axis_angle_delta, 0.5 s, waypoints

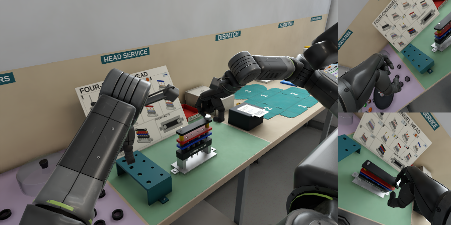R 481 -84 1011, 0 0 -100, 100 0 0, 21, tips 16 21 106, 17 70 107, 6 43 74, -10 40 65, -21 39 59. L 443 269 1053, 0 0 -100, -99 17 0, 16, tips 17 -25 106, 17 -69 107, 6 -43 74, -10 -41 66, -22 -39 60. Base. Camera 3 489 1390, 70 -58 -43, -65 -76 -4

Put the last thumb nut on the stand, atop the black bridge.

right position: 3.0 -4.9 0.7; rotation: -0.08 0.00 -1.00 1.1; gripper: 2.1; thumb: 0.0 0.1 0.0; index: 0.0 0.1 0.0; middle: 0.0 0.0 0.1; ring: 0.0 0.0 0.1; little: 0.0 0.0 0.1
left position: 0.0 0.1 0.0; gripper: 1.6; thumb: 0.0 0.0 0.0; index: 0.0 0.0 0.0; middle: 0.0 0.0 0.0; ring: 0.0 0.0 0.0; little: 0.0 0.0 0.0
base: 0.0 0.0 0.0
